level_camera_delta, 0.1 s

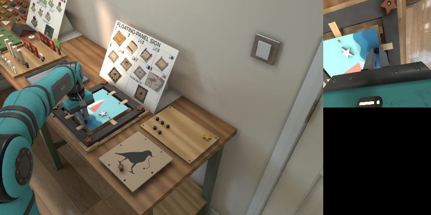R -315 794 809, 8 99 -8, -71 0 -70, 13. Base. Camera 1642, 0 67 75, 100 0 0

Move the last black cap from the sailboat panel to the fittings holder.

R502486500500500500487 B500500500
